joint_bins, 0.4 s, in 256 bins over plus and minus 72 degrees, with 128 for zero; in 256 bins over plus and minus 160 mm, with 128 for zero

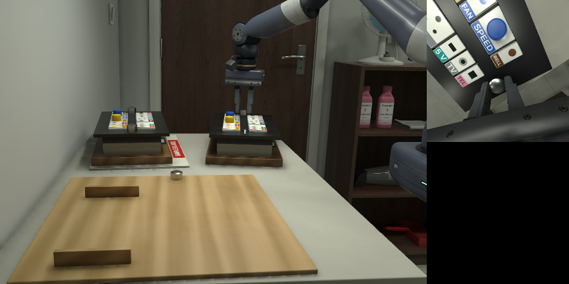R joints 53 61 48 0 71 -121, 429 -489 96, 0 0 -100, 93 -38 0, 25. Torso joints 504. Base. Camera 664 823 308, -11 -97 -23, -99 10 2

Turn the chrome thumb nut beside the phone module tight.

128 128 127 128 129 219 32 128 128 128 128
